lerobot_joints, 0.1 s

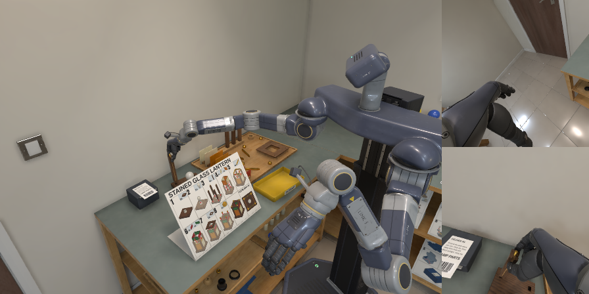R joints 65 80 -82 49 45 -62 79, 567 -665 190, 28 1 -96, 13 -99 3, 7, tips 16 30 124, 15 62 125, 7 43 68, -10 41 60, -21 41 54. L joints 28 70 -31 98 36 -116 25, 535 209 362, 0 0 -100, -100 0 0, 96, tips 15 12 123, 21 -106 124, 4 -106 125, -13 -107 122, -28 -104 102. Torso joints 573. Base. Camera 882 588 963, -38 -78 -49, -89 46 -4
{"right_j1.pos": 65.5, "right_j2.pos": 80.3, "right_j3.pos": -81.9, "right_j4.pos": 49.2, "right_j5.pos": 44.9, "right_j6.pos": -62.3, "right_j7.pos": 78.9, "right_grip.pos": 8, "right_thumb_x.pos": 15.6, "right_thumb_y.pos": 30.3, "right_thumb_z.pos": 124.2, "right_index_x.pos": 15.3, "right_index_y.pos": 61.7, "right_index_z.pos": 125.3, "right_middle_x.pos": 6.7, "right_middle_y.pos": 43.5, "right_middle_z.pos": 68.2, "right_ring_x.pos": -9.5, "right_ring_y.pos": 41.2, "right_ring_z.pos": 60.4, "right_little_x.pos": -21.3, "right_little_y.pos": 40.5, "right_little_z.pos": 54.4, "left_j1.pos": 27.5, "left_j2.pos": 69.7, "left_j3.pos": -31.3, "left_j4.pos": 97.6, "left_j5.pos": 36.1, "left_j6.pos": -115.9, "left_j7.pos": 24.8, "left_grip.pos": 100, "left_thumb_x.pos": 15.0, "left_thumb_y.pos": 12.0, "left_thumb_z.pos": 123.1, "left_index_x.pos": 21.1, "left_index_y.pos": -105.7, "left_index_z.pos": 124.2, "left_middle_x.pos": 4.0, "left_middle_y.pos": -106.2, "left_middle_z.pos": 125.3, "left_ring_x.pos": -12.5, "left_ring_y.pos": -106.9, "left_ring_z.pos": 121.6, "left_little_x.pos": -28.1, "left_little_y.pos": -104.4, "left_little_z.pos": 102.2, "t1.pos": 573.5, "forward.pos": 0.0, "left.pos": 0.0, "turn_left.pos": 0.0}

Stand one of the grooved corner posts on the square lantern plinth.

{"right_j1.pos": 65.5, "right_j2.pos": 80.2, "right_j3.pos": -81.9, "right_j4.pos": 49.3, "right_j5.pos": 44.8, "right_j6.pos": -62.3, "right_j7.pos": 79.1, "right_grip.pos": 0, "right_thumb_x.pos": 15.4, "right_thumb_y.pos": 34.7, "right_thumb_z.pos": 123.2, "right_index_x.pos": 15.4, "right_index_y.pos": 58.0, "right_index_z.pos": 124.2, "right_middle_x.pos": 6.6, "right_middle_y.pos": 43.4, "right_middle_z.pos": 68.6, "right_ring_x.pos": -9.5, "right_ring_y.pos": 41.3, "right_ring_z.pos": 60.3, "right_little_x.pos": -21.1, "right_little_y.pos": 40.0, "right_little_z.pos": 54.7, "left_j1.pos": 27.5, "left_j2.pos": 69.7, "left_j3.pos": -31.3, "left_j4.pos": 97.6, "left_j5.pos": 36.1, "left_j6.pos": -115.9, "left_j7.pos": 24.8, "left_grip.pos": 100, "left_thumb_x.pos": 15.0, "left_thumb_y.pos": 12.0, "left_thumb_z.pos": 123.1, "left_index_x.pos": 21.1, "left_index_y.pos": -105.7, "left_index_z.pos": 124.2, "left_middle_x.pos": 4.0, "left_middle_y.pos": -106.2, "left_middle_z.pos": 125.3, "left_ring_x.pos": -12.5, "left_ring_y.pos": -106.9, "left_ring_z.pos": 121.6, "left_little_x.pos": -28.1, "left_little_y.pos": -104.4, "left_little_z.pos": 102.2, "t1.pos": 573.5, "forward.pos": -0.2, "left.pos": -0.1, "turn_left.pos": 0.0}
